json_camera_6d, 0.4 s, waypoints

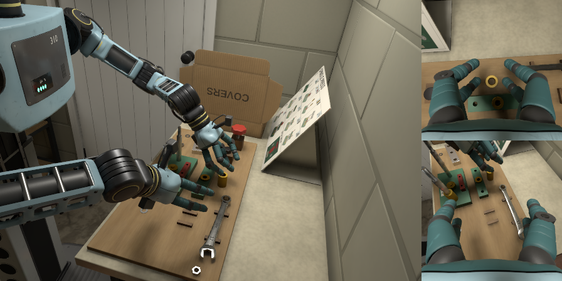R -65 108 677, 38 23 89, 83 35 -44, 112, tips 19 -66 131, 19 66 131, -19 66 131, -19 -65 131. L 50 67 850, 55 80 23, -34 47 -81, 39, tips 19 28 131, 19 -28 131, -19 -28 131, -19 27 131. Base. Camera 1443, 7 -85 -52
{"right": {"position": [-0.065, 0.108, 0.677], "rotation": [0.413, -0.909, 0.059, 0.827, 0.346, -0.444], "gripper": 0.112, "thumb": [0.019, -0.066, 0.131], "index": [0.019, 0.066, 0.131], "middle": [-0.019, 0.066, 0.131], "ring": [-0.019, -0.065, 0.131]}, "left": {"position": [0.050, 0.067, 0.850], "rotation": [0.761, -0.365, -0.535, -0.345, 0.471, -0.812], "gripper": 0.039, "thumb": [0.019, 0.028, 0.131], "index": [0.019, -0.028, 0.131], "middle": [-0.019, -0.028, 0.131], "ring": [-0.019, 0.027, 0.131]}, "base": [0.000, 0.000, 0.000]}

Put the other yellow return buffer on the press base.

{"right": {"position": [-0.065, 0.108, 0.677], "rotation": [0.413, -0.909, 0.059, 0.827, 0.346, -0.444], "gripper": 0.112, "thumb": [0.019, -0.066, 0.131], "index": [0.019, 0.066, 0.132], "middle": [-0.019, 0.067, 0.131], "ring": [-0.019, -0.066, 0.131]}, "left": {"position": [0.048, 0.098, 0.869], "rotation": [0.762, -0.365, -0.536, -0.345, 0.471, -0.812], "gripper": 0.038, "thumb": [0.019, 0.027, 0.131], "index": [0.019, -0.027, 0.131], "middle": [-0.019, -0.027, 0.131], "ring": [-0.019, 0.027, 0.131]}, "base": [0.000, 0.000, 0.000]}
